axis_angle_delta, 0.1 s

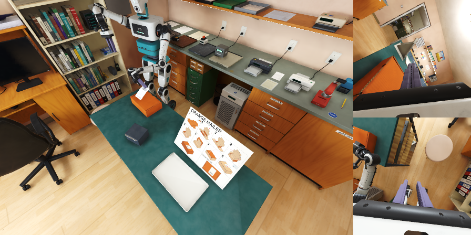R 471 -55 280, 6 21 -98, -2 -98 -21, 30. L 625 441 165, 35 94 -3, 26 -7 96, 0. Base. Camera 1282 1190 920, -53 -36 -77, -55 84 -2

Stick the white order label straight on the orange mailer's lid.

right position: 0.0 0.0 0.0
left position: 0.0 0.0 -0.1; rotation: -0.12 0.46 -0.88 0.5
base: 0.0 0.0 0.0
